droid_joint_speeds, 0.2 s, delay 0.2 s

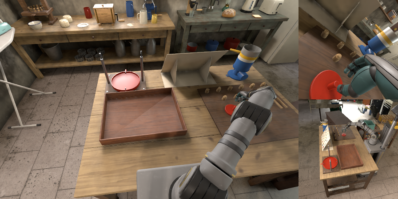R joints 48 62 -9 53 44 40 -60, 499 -448 94, 0 0 -100, 95 -31 0, 29, tips 12 19 104, 18 60 105, 3 61 105. Torso joints 569. Base. Head -6 49. Camera 17 149 739, 66 -7 -75, -10 -99 0

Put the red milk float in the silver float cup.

[0.00, 0.02, 0.00, -0.03, 0.00, 0.01, 0.01, 0.64, 0.000, 0.000, 0.000, 0.000, 0.000, 0.000, 0.000, 0.000, 0.000, 0.000, 0.000, 0.000, 0.00, 0.00, 0.00]
